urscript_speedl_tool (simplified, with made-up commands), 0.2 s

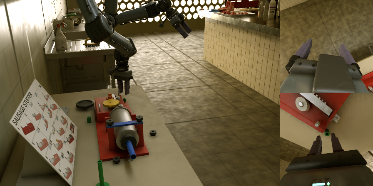R -109 568 1474, 0 100 -1, -83 1 56, 34. L 265 295 1679, 63 77 -15, -35 10 -93, 94. Base. Camera 643, -1 37 93, 100 4 0

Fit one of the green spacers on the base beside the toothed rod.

right: speedl(in_tool([0.000, -0.001, 0.005, 0.00, 0.00, 0.00]), a=5)
right: rq_move(164)
left: speedl(in_tool([0.000, 0.000, 0.000, 0.00, 0.00, 0.00]), a=5)
left: rq_move(0)
set_base([0.000, 0.000, 0.00])
